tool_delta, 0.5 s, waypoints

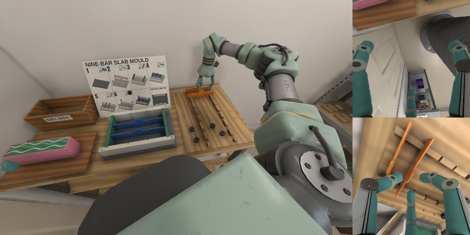R 165 442 612, 0 100 0, 18 1 -98, 38, tips 0 -27 146, 23 13 146, -23 13 147. L -403 240 35, 0 100 0, 88 0 47, 142, tips 0 82 147, 71 -41 147, -71 -41 147. Base. Head -28 50. Camera 540, 0 77 64, 100 0 0

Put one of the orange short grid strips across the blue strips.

R497501503500500500499t500502500i499499500m502499500 L500500500500500500500 B500500500
